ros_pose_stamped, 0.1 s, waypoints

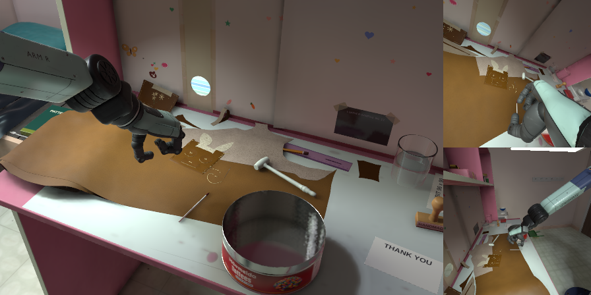R 161 666 106, 1 0 -100, 55 84 0, 13, tips 18 27 106, 18 66 108, 6 43 74, -10 40 66, -21 39 60. Camera 566 71 675, -33 72 -61, 91 42 0
pose: {position: {x: 0.1612, y: 0.6663, z: 0.1062}, orientation: {x: 0.286, y: 0.958, z: -0.002, w: 0.003}}
gripper: {position: 0.0126}
thumb: {thumb_x: 0.0175, thumb_y: 0.0270, thumb_z: 0.1064}
index: {index_x: 0.0176, index_y: 0.0660, index_z: 0.1078}
middle: {middle_x: 0.0061, middle_y: 0.0433, middle_z: 0.0741}
ring: {ring_x: -0.0097, ring_y: 0.0402, ring_z: 0.0663}
little: {little_x: -0.0209, little_y: 0.0393, little_z: 0.0596}

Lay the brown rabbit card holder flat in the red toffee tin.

pose: {position: {x: 0.1783, y: 0.7731, z: 0.0662}, orientation: {x: 0.158, y: 0.987, z: 0.004, w: 0.003}}
gripper: {position: 0.0129}
thumb: {thumb_x: 0.0178, thumb_y: 0.0270, thumb_z: 0.1066}
index: {index_x: 0.0176, index_y: 0.0665, index_z: 0.1080}
middle: {middle_x: 0.0060, middle_y: 0.0434, middle_z: 0.0740}
ring: {ring_x: -0.0098, ring_y: 0.0399, ring_z: 0.0659}
little: {little_x: -0.0215, little_y: 0.0394, little_z: 0.0597}
